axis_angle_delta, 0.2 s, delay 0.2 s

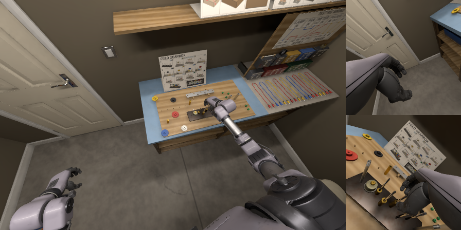R 501 -504 105, 10 -5 -99, 99 -11 11, 31, tips 15 25 124, 23 71 125, 5 71 125, -12 66 122, -32 66 109. L 441 389 206, 0 0 -100, -100 0 0, 44, tips 15 -18 124, 23 -76 126, 5 -76 125, -13 -76 122, -34 -77 109. Base. Head -29 62. Camera 216 -32 871, 41 -23 -88, -49 -87 0

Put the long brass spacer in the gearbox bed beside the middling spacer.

right position: 1.2 5.7 5.1; rotation: 0.09 0.05 1.00 6.7; gripper: 4.4; thumb: 0.0 -0.8 0.0; index: 0.0 0.6 0.0; middle: 0.0 0.6 0.0; ring: -0.1 1.0 0.0; little: -0.2 1.0 0.0
left position: 0.0 0.0 0.0; gripper: 4.4; thumb: 0.0 0.1 0.0; index: 0.0 0.0 0.0; middle: 0.0 0.0 0.0; ring: 0.0 0.0 0.0; little: 0.0 0.0 0.0
base: 0.0 0.0 0.0
head: 0.1 -0.1
